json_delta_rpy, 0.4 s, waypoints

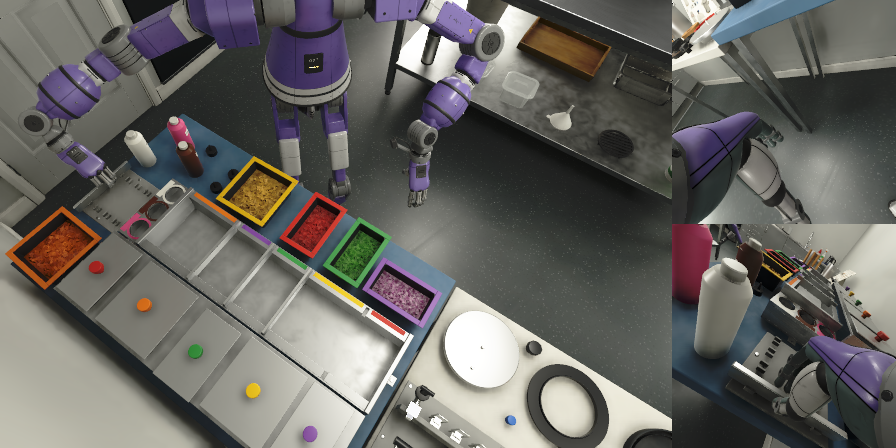R 165 -643 887, -1 0 -100, 71 70 0, 13, tips 15 33 124, 24 61 125, 6 62 125, -10 40 66. L 273 279 750, -25 0 -97, -97 1 25, 96, tips 15 12 123, 21 -106 124, 4 -106 125, -13 -107 122. Base. Camera 921 -136 1894, -43 11 -89, 19 98 3

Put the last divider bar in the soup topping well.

{"right": {"position": {"x": 0.0, "y": 0.0, "z": -11.0}, "rotation": {"roll": -0.1, "pitch": 0.0, "yaw": 0.0}, "grip": 0.12, "thumb": {"thumb_x": -0.2, "thumb_y": 1.3, "thumb_z": 0.4}, "index": {"index_x": 0.2, "index_y": -2.1, "index_z": 0.3}, "middle": {"middle_x": 0.0, "middle_y": -2.4, "middle_z": 0.2}, "ring": {"ring_x": 0.0, "ring_y": 0.0, "ring_z": 0.4}}, "left": {"position": {"x": 0.0, "y": 0.0, "z": 0.1}}, "base": {"forward": 0.0, "left": 0.1, "turn_left": 0.0}}
